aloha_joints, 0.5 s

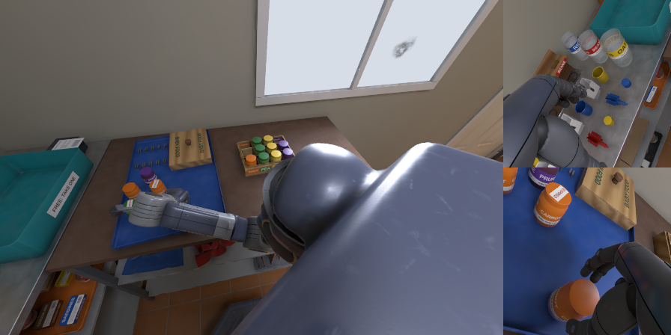R joints 20 24 -47 99 -19 -105 69, 482 -188 76, 0 0 -100, 65 -76 0, 56, tips 15 11 125, 24 82 126, 6 82 126, -10 40 66, -22 39 59. L joints 78 83 -52 112 74 -98 32, 429 356 346, 0 0 -100, -99 -15 0, 96, tips 15 12 123, 21 -106 124, 4 -106 125, -13 -107 122, -28 -104 102. Torso joints 621. Base. Head -56 47. Camera 78 -65 662, 38 -56 -73, -83 -56 0
[1.359, 1.441, -0.900, 1.950, 1.285, -1.717, 0.564, 1.00, 0.015, 0.012, 0.123, 0.021, -0.106, 0.124, 0.004, -0.106, 0.125, -0.013, -0.107, 0.122, -0.028, -0.104, 0.102, 0.345, 0.411, -0.816, 1.736, -0.338, -1.835, 1.203, 0.59, 0.015, 0.011, 0.125, 0.024, 0.082, 0.126, 0.006, 0.082, 0.126, -0.010, 0.040, 0.066, -0.022, 0.039, 0.059, 0.621, 0.000, 0.000, 0.000, -0.975, 0.824]

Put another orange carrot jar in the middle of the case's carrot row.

[1.359, 1.441, -0.900, 1.950, 1.285, -1.717, 0.565, 1.00, 0.015, 0.012, 0.123, 0.021, -0.106, 0.124, 0.004, -0.106, 0.125, -0.013, -0.107, 0.122, -0.028, -0.104, 0.102, 0.349, 0.408, -0.816, 1.737, -0.339, -1.832, 1.199, 0.48, 0.015, 0.016, 0.125, 0.024, 0.077, 0.126, 0.006, 0.076, 0.126, -0.010, 0.040, 0.066, -0.021, 0.039, 0.059, 0.621, 0.000, 0.000, 0.000, -0.975, 0.824]
